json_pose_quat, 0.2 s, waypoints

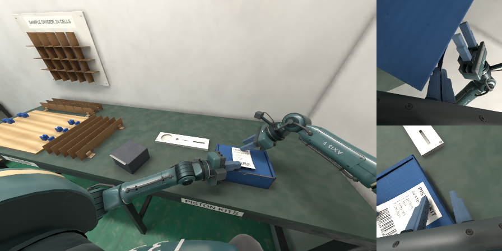R 586 -53 98, 14 57 -81, 98 -19 3, 39. L 464 -28 96, 60 -78 -16, 31 5 95, 0. Base. Head 22 36. Camera 111 33 499, 76 30 -58, 37 -93 0
{"right": {"position": [0.586, -0.053, 0.098], "rotation": [0.182, -0.731, -0.610, -0.246], "gripper": 0.039}, "left": {"position": [0.464, -0.028, 0.096], "rotation": [0.638, 0.679, 0.341, 0.123], "gripper": 0.000}, "base": [0.000, 0.000, 0.000], "head": [0.380, 0.620]}

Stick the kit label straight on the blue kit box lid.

{"right": {"position": [0.586, -0.052, 0.096]}}
